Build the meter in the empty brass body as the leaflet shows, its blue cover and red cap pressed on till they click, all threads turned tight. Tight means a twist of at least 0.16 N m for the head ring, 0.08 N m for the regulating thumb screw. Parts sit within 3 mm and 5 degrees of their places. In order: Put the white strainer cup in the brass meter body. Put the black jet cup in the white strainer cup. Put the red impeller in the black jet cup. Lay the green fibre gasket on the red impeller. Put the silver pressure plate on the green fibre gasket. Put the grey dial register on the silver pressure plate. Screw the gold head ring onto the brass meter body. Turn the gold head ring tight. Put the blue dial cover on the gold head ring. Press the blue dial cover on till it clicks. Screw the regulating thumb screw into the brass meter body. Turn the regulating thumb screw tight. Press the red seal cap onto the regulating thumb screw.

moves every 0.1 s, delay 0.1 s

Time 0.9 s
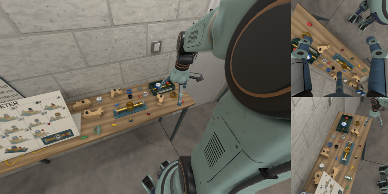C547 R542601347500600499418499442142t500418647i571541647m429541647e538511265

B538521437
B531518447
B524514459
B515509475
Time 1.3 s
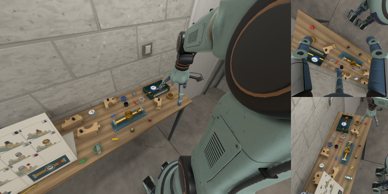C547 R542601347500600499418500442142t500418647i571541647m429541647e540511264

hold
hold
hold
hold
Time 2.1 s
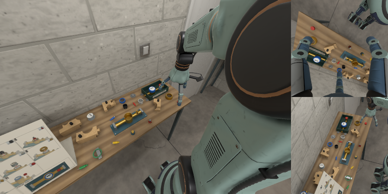C547 R542601347500600499418500442142t500418647i571541647m429541647e538511265

R490509507t500512500i490494500m510494500
R479520515500502500500
R468531525500508500500t500510499i491495499m509495499
R459539531500513500500t500507499i491495499m509495499
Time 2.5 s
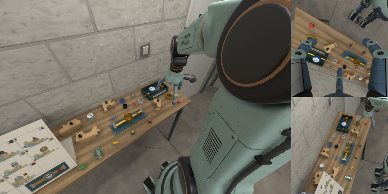C547 R534609354500600499416500446123t500430647i560535647m440535647e537512274

R455543534500518501500t500506500i490495500m510495500
R454543534501521501500t500506500i490494500m510494500
R454544534501523501500t500506500i489494500m511494500
R454544533501523501500t500507500i490494500m510494500
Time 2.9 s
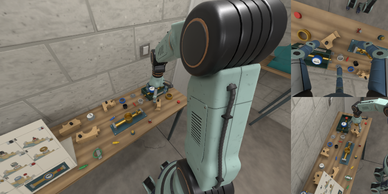C547 R517625366500600499405500469103t500437647i550529647m450529647e533518291

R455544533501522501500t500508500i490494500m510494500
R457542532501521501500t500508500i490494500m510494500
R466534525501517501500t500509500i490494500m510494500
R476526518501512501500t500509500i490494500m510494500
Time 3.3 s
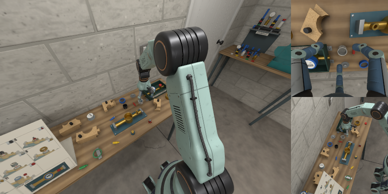C547 R497645381500600499400500503075t500448646i537521647m463521647e521534313

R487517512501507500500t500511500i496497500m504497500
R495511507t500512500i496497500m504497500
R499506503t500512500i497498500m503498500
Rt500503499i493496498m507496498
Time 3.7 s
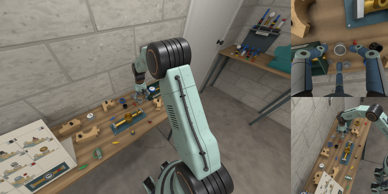C547 R493651384500600499400501509056t500462647i530517647m470517647e518539318

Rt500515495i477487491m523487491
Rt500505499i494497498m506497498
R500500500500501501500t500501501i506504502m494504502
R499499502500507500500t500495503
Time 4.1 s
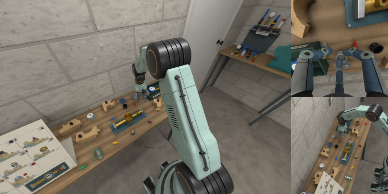C547 R493651384500600500400500510036t500470645i521512644m479512644e519539318

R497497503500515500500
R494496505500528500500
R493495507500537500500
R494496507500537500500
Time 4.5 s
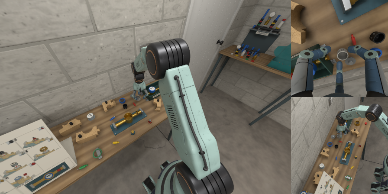C547 R491649386500600500408500540050t500467647i528517646m472517646e518539318

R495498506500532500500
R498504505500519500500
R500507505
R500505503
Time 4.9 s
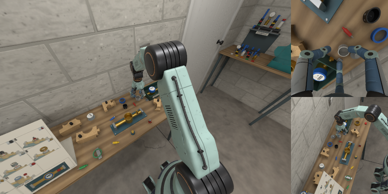C547 R490650389500600500429500571050t500467647i529517646m471517646e517541320

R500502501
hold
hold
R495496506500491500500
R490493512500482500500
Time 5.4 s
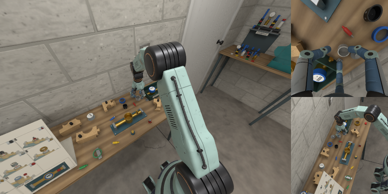C547 R490650389500600500429500571050t500467647i529517646m471517646e517542320

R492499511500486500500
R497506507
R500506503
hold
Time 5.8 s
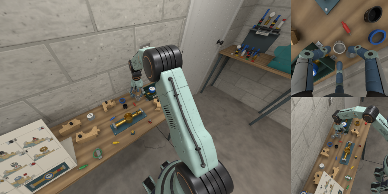C547 R487650393500600500418500557050t500467647i529517646m471517646e516546323

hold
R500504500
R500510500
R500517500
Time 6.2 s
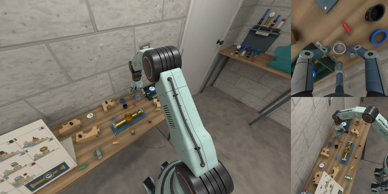C547 R487652394500600500418500557050t500467647i529517646m471517646e515546323

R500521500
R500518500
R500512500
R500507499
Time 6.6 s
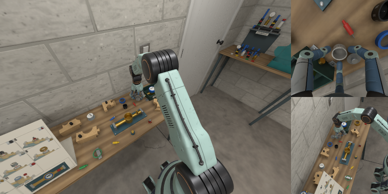C547 R487660394500600500418500557050t500467647i529517646m471517646e514550326

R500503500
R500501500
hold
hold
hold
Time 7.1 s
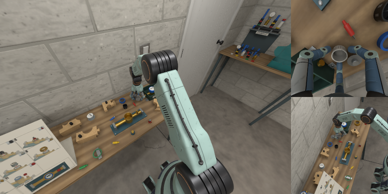C547 R487661394500600500418500557050t500467647i529517646m471517646e514551326

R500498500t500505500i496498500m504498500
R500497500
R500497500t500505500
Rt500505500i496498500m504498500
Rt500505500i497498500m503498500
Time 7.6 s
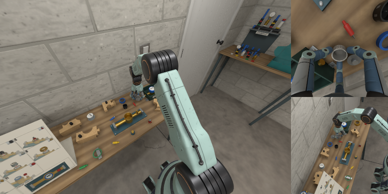C547 R487660393500600500418500557042t500471647i525515646m475515646e514550326

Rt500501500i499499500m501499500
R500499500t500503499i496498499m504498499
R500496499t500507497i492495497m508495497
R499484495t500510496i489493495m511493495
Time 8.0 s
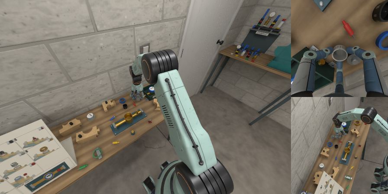C547 R487659393500600500418500557038t500474647i524514647m476514647e514550325

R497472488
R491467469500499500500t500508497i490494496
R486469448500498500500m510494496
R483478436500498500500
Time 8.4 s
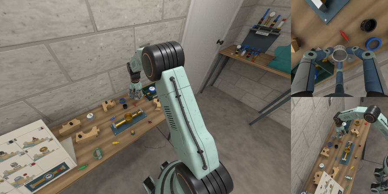C547 R484648384500600500418500557037t500474646i523514646m476514646e515542319

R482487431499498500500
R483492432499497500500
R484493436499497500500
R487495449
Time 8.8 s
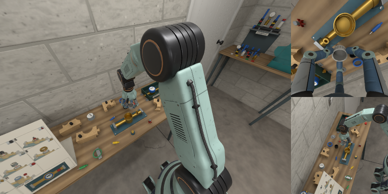C547 R476642351500600501415499553037t500474646i523514646m476514646e516525296

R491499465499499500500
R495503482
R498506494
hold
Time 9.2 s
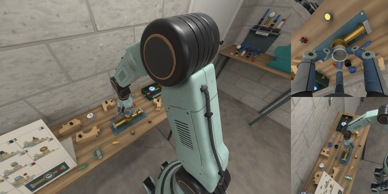C547 R474642342500600501415500552037t500474646i523514646m476514646e516522292

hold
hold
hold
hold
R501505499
